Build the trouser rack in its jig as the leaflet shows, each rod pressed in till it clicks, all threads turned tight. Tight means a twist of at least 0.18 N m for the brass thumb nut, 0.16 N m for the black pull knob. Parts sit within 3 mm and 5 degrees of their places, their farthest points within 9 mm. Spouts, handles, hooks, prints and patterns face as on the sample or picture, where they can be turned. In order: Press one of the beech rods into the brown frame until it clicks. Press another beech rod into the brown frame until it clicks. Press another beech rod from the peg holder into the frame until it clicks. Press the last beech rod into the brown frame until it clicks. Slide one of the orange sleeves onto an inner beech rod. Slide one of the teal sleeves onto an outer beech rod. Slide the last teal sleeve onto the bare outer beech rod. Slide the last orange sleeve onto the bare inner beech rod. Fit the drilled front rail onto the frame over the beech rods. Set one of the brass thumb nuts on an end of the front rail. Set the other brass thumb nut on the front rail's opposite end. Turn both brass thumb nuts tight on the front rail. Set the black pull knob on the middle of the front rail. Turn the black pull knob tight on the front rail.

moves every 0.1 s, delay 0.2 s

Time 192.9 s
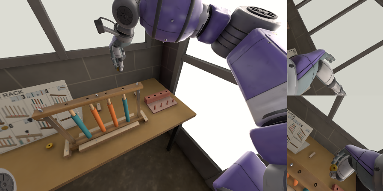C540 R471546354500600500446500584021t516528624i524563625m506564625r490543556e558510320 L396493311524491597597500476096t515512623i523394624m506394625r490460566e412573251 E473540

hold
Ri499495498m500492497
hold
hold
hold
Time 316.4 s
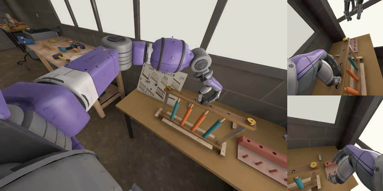C544 R615573283493595529597500523045t515517624i524576625m506576626r490540566e613518190 L574587334499600500401499483030t517475624i524430625m506430624r490458557e477529334 E537544

L501500501500448499500
L501499500500447500500
L501499500500447500500t499501500m500499500r500500503e541499483
L501500500500445500500i500499500r500501505
L500500500500446501500r500501505
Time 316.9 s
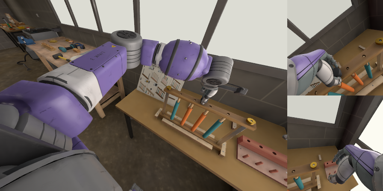C544 R615573283493595529597500523045t515517624i524576625m506576626r490540566e613518190 L574587334500600500442500419032t516477624i524430625m506430624r490459559e486528331 E537544

L500502499500445501500m500499501r500500504e546508471
L500501499500446501500t499499501i500500501m500500501r500500503
L500500499500454501500t499496500i500504500m500504500
L500501499500467501500m500505500
L499501499500489500500t500495499i500502499m500502499
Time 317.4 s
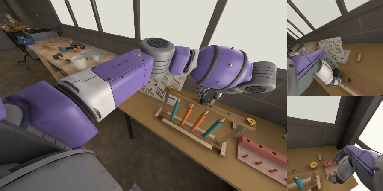C544 R615573283493595529597500523045t515517624i524576625m506576626r490540566e613518190 L575587334500600500543500409034t515477624i524429626m506428625r490460566e512532316 E537544

L499501500500512500500t501490498i499503499m500503499r500499498
L499500501500533500500t502484496i499506499m500506498r500500497e476490522
L499500501500546500500t501483496i499508499m500507498r500500497
L499500501500552500500t501483495i499508498m500507497r500500497
L499500501500555500500i499508498m500507498r500500497e456491529
